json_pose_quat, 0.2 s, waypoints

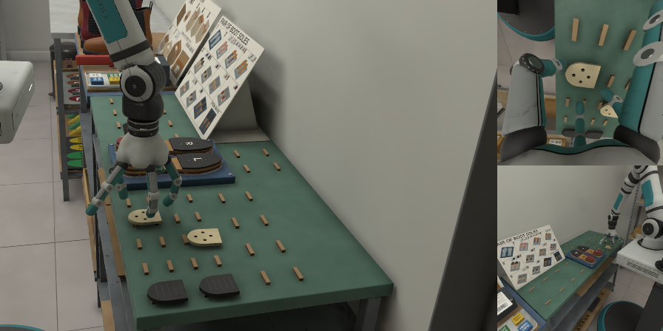R 415 -156 51, 0 0 -100, 79 -61 0, 79, tips 0 -48 147, 113 -36 129, 28 38 147, -28 39 146, -113 -37 129. Base. Camera 393 -1233 641, 19 89 -42, 98 -18 8
{"arm": {"position": [0.415, -0.156, 0.051], "rotation": [0.002, 0.898, 0.440, 0.000], "gripper": 0.079, "thumb": [0.000, -0.048, 0.147], "index": [0.113, -0.036, 0.129], "middle": [0.028, 0.038, 0.147], "ring": [-0.028, 0.039, 0.146], "little": [-0.113, -0.037, 0.129]}, "base": [0.000, 0.000, 0.000]}

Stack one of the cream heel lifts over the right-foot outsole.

{"arm": {"position": [0.415, -0.156, 0.049], "rotation": [0.002, 0.897, 0.442, -0.001], "index": [0.112, -0.036, 0.129], "ring": [-0.029, 0.039, 0.146]}}
